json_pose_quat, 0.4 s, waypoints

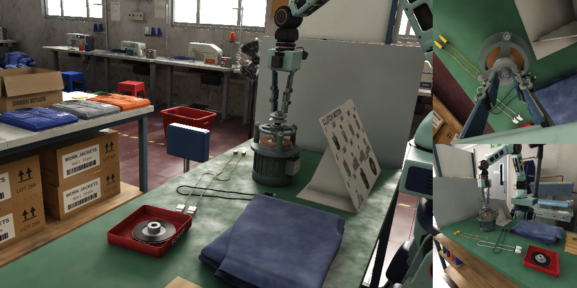R 508 -109 264, 0 0 -100, -98 20 0, 28. Base. Camera 64 1067 520, 48 -82 -31, -86 -51 5
{"arm": {"position": [0.508, -0.109, 0.264], "rotation": [0.001, 0.632, -0.775, 0.000], "gripper": 0.028}, "base": [0.000, 0.000, 0.000]}

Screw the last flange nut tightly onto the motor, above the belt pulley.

{"arm": {"position": [0.509, -0.109, 0.263], "rotation": [0.001, 0.907, -0.421, 0.001]}}
